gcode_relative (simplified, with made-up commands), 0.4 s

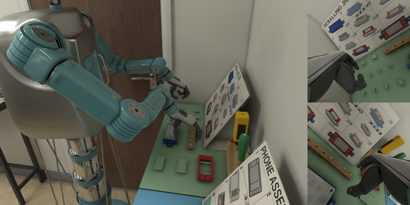R 463 -47 66, 0 -2 -100, 96 -27 0, 68, tips 15 6 124, 22 89 126, 4 88 126. L 480 271 87, 1 -1 -100, -100 0 -1, 8, tips 18 -31 106, 18 -64 108, 6 -43 74. Base. Camera 328 -820 624, 1 89 -45, 100 -4 -6

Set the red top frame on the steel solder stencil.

T1 G91 G1 X35.1 Y-86.3 Z0.1 A0.8 B-0.1 C0.6 S67.8
T2 G91 G1 X0.0 Y0.0 Z0.0 A0.0 B0.0 C0.0 S8.0
